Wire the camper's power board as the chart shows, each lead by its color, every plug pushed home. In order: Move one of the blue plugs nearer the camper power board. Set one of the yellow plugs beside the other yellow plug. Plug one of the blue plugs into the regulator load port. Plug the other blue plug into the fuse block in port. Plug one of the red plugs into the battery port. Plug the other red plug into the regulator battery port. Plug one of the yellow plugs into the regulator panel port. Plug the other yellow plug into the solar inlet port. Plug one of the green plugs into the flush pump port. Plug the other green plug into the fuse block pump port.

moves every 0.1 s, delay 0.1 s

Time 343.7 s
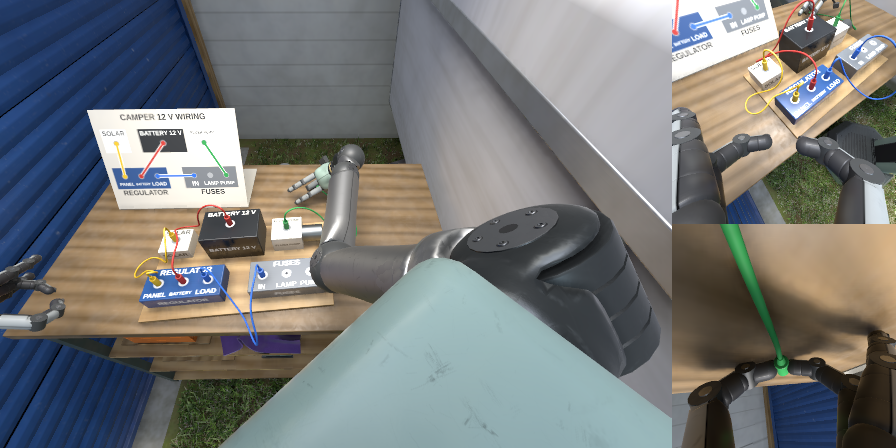C552 R482672422451581533428484433009t500484628i523592637m500511630r477595635e501618314 L366627302542569559580502440024t500522629i523401633m500480631r477397629e368559191 E459552

Ri500506495r500507494
Ri500513490r500512490
Rr500511492
Ri500509492r500506495
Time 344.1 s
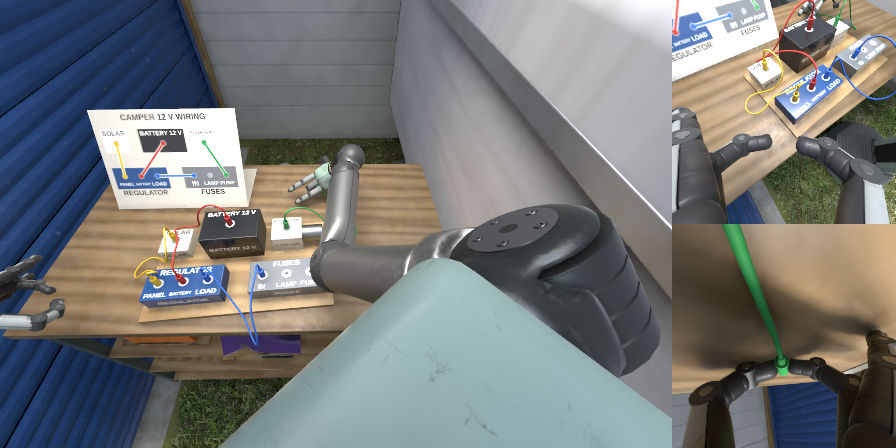C552 R482672422451581533428483433009t500485628i523595635m500511630r477597633e501618314 L366627302542569559580502440024t500522629i523401633m500480631r477397629e368559191 E459552

Ri500503497r500503498
Ri500501500
Ri500499501
hold
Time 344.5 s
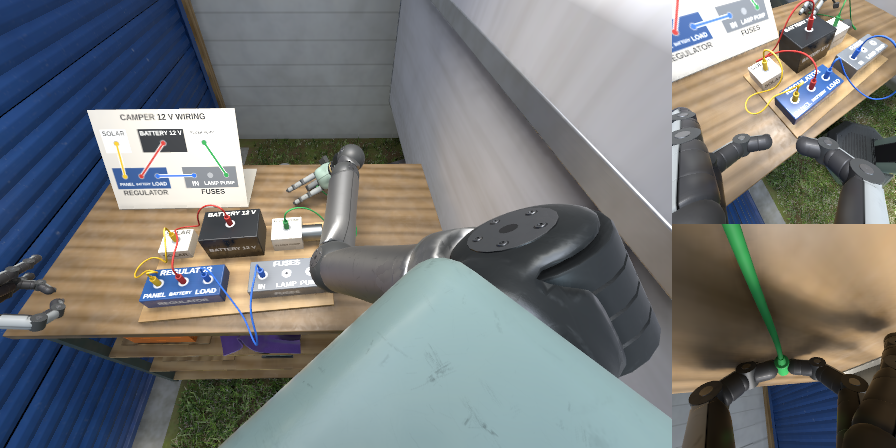C552 R482672422451581533428484433009t500485628i523604628m500511630r477604628e501618314 L366627302542569559580502440024t500522629i523401633m500480631r477397629e368559191 E459552

hold
hold
R501501499 L501497500
R501496499e501492502 L501492500e500493503
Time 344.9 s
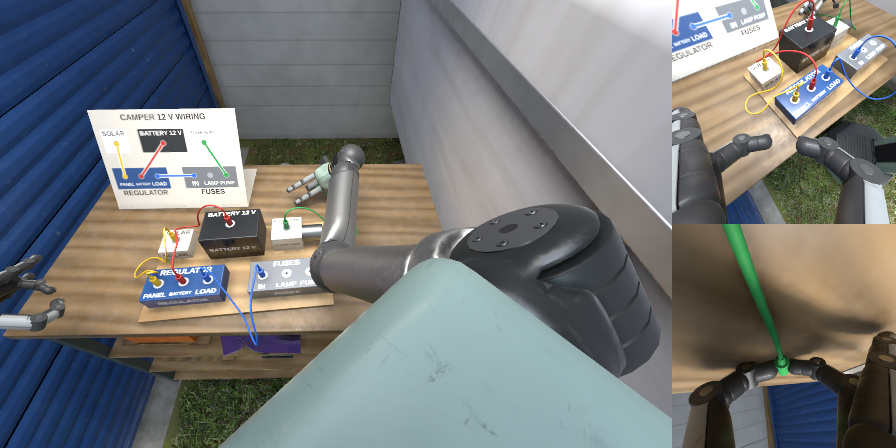C552 R482672422451581533428484433009t500485628i523599633m500511630r477604628e501618314 L366627302542569559580502440024t500522629i523401633m500480631r477397629e368559191 E459552

R500487499e501484502 L501485500e500485503
R501478499e500478502 L502478499e500480503
R502474499e500478502 L502474498e500479503
R501473499e501478502 L501473499e500478503
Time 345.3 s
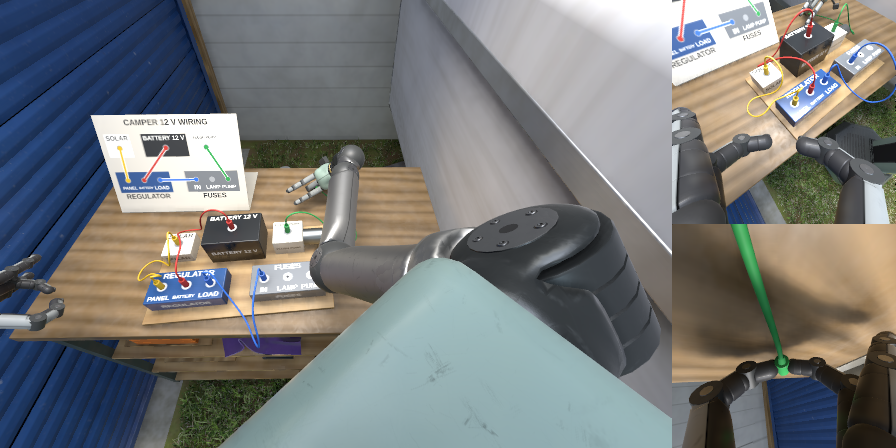C552 R482672422451581533428483433009t500485628i523599633m500511631r477604628e501618313 L366627302542569559580502440024t500522629i523401633m500480631r477397629e368559190 E459552

R500477499e501479502 L501477499e500479504
R501478500e501478503 L501478500e500479504
R501478500e501478503 L501479500e500479504
R501479500e501479502 L502480500e500480504
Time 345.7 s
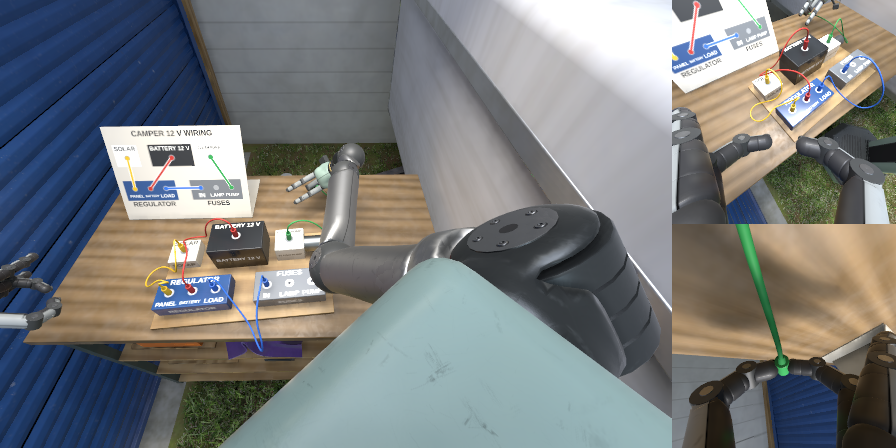C552 R482671422451581533428483433009t500485628i523599633m500511631r477604628e501618313 L366625302542569559580502440024t500522629i523401633m500480631r477397629e368559190 E459552

R501480499e501479502 L502479499e500480504
R501479499e501478502 L501478499e500480503
R501479499e501478502 L501478499e500480504
R501482500e501478503 L501483499e500481505
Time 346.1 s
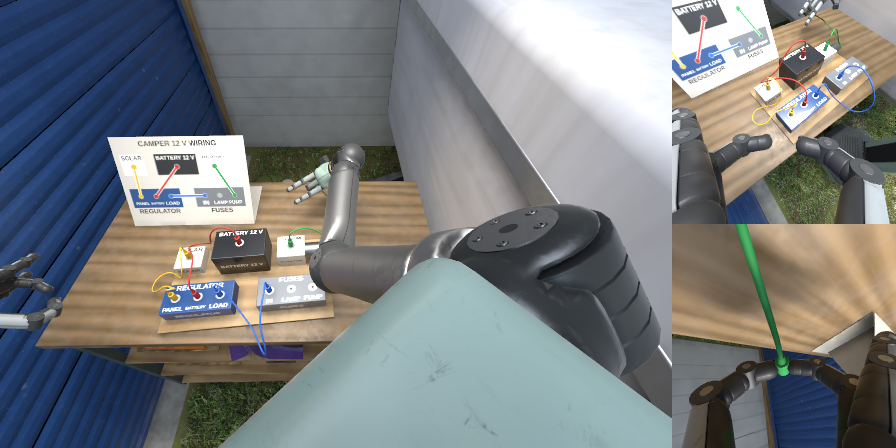C552 R482671422451581533428483433009t500485628i523599633m500511631r477604628e501618313 L366626302542569559580502440024t500522629i523401633m500480631r477397629e368559190 E459552

R501489500e502484503 L502490500e500487505
hold
R501500499
hold
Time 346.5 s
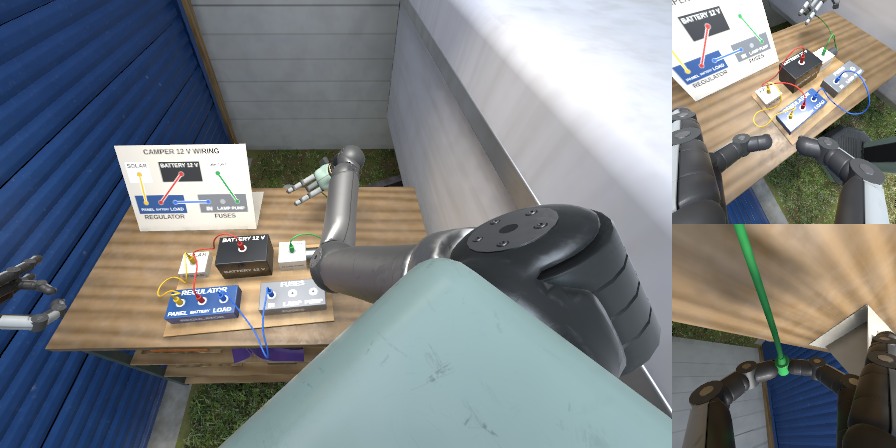C552 R482673422451581533428483433009t500485628i523599633m500511631r477604628e501618313 L366628302542569559580502440024t500522629i523401633m500480631r477397629e368560191 E459552

hold
hold
R505492497502496497500
R509485495504492493500
